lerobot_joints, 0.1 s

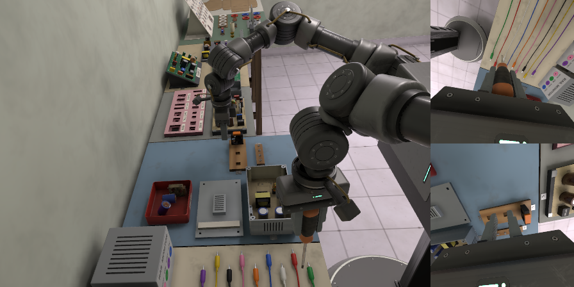R joints 115 29 -124 82 -72 24 -41, 600 -308 106, 0 0 -100, 2 -100 0, 22. L joints 147 30 -121 121 -66 42 97, 420 224 271, 0 0 -100, 98 18 0, 29. Torso joints 626. Camera 528 615 782, 9 -79 -61, -99 -4 -10
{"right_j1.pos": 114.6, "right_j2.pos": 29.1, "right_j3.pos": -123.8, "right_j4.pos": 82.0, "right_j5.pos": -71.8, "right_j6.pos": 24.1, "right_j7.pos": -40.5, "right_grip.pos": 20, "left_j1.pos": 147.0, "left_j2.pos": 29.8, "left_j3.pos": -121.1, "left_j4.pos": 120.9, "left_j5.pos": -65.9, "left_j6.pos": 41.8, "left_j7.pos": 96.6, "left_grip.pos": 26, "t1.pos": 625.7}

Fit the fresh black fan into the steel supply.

{"right_j1.pos": 115.9, "right_j2.pos": 35.2, "right_j3.pos": -124.4, "right_j4.pos": 87.6, "right_j5.pos": -72.3, "right_j6.pos": 21.9, "right_j7.pos": -41.3, "right_grip.pos": 20, "left_j1.pos": 147.0, "left_j2.pos": 29.8, "left_j3.pos": -121.1, "left_j4.pos": 120.8, "left_j5.pos": -66.0, "left_j6.pos": 41.8, "left_j7.pos": 96.6, "left_grip.pos": 0, "t1.pos": 625.8}
